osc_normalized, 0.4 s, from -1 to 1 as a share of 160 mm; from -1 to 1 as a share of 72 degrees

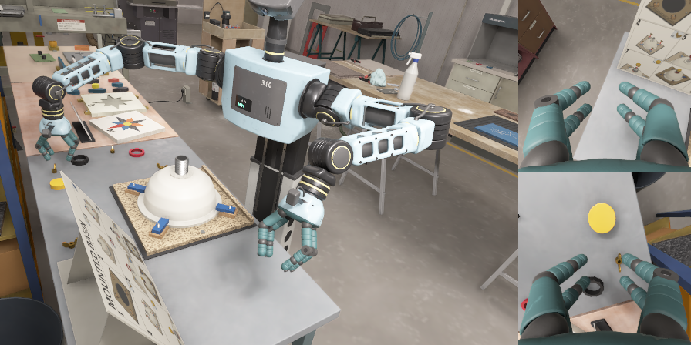R 502 -484 81, 0 0 -100, 71 -70 0, 46, tips 18 -31 131, 19 31 131, -19 31 131, -19 -30 131. L 555 382 231, 61 -1 -79, -1 -100 0, 38, tips 18 27 131, 19 -27 131, -19 -27 131, -19 27 130. Base. Camera 1037 600 712, -74 -45 -50, -57 81 13

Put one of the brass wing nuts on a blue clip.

[-0.016, -0.194, -0.108, 0.009, 0.003, 0.031, 0.18, 0.000, 0.000, 0.000, 0.000, 0.000, 0.000, 0.000, 0.000, 0.000, 0.000, 0.000, 0.000, 0.000, -0.002, 0.001, 0.000, 0.000, 0.000, 0.33, 0.000, 0.000, 0.000, 0.000, 0.000, 0.000, 0.000, 0.000, 0.000, 0.000, 0.000, 0.000, 0.000, 0.000, 0.000]
